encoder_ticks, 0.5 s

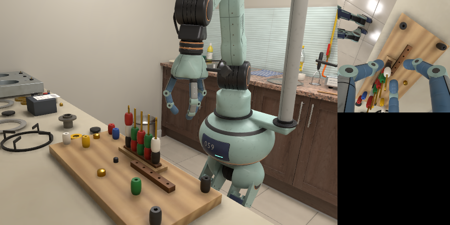R joints -22 11 99 -4 63 24, 423 165 237, 1 -2 -100, 100 0 1, 42, tips 0 -29 146, 25 14 146, -25 15 146. Torso joints 279. Base. Camera 908 625 450, -64 -70 -31, -74 67 4
1795,2171,3171,1998,2770,2322,42,0,-29,146,25,14,146,-25,15,146,279,0,0,2048

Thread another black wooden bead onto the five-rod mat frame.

1705,2275,3180,1995,2666,2421,42,0,-29,146,25,14,146,-26,15,146,279,0,0,2048
